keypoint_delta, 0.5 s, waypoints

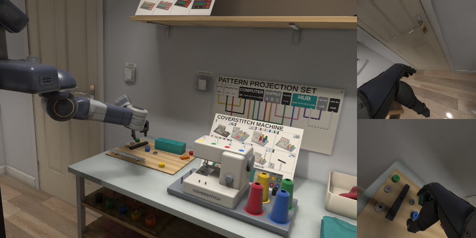R -186 497 1452, 14 99 -9, 58 0 82, 47, tips 15 6 122, 15 91 124, 6 44 75, -10 40 65, -21 39 60. L -714 328 1469, 0 100 0, 17 0 -98, 96, tips 15 12 123, 21 -106 124, 4 -106 125, -13 -107 122, -28 -104 102. Base. Camera 579, 2 25 97, 100 -6 0

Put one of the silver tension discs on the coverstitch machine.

R510533536582469469556469433t501514484i501483482m500500500r500500500l500500499 L500500500 B500500500
